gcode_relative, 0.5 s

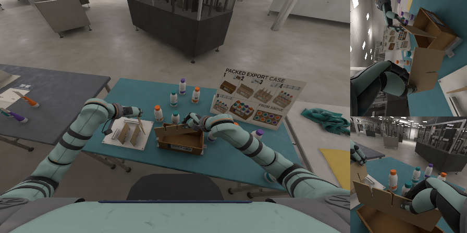R 367 -45 174, -5 58 -82, 100 7 -1, 0, tips 13 33 104, 19 44 106, 6 44 106. L 427 190 180, 50 8 -86, -26 96 -5, 0, tips 14 -34 104, 20 -46 105, 6 -44 105. Base. Head 0 53. Camera 70 -5 650, 59 0 -80, 0 -100 0

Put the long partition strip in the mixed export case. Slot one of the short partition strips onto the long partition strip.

T1 G91 G1 X0.0 Y3.1 Z0.1
T2 G91 G1 X0.0 Y3.1 Z-0.6 A-0.1 B0.0 C0.0 S0.0
M100 (base) -1.5 -26.6 0.0
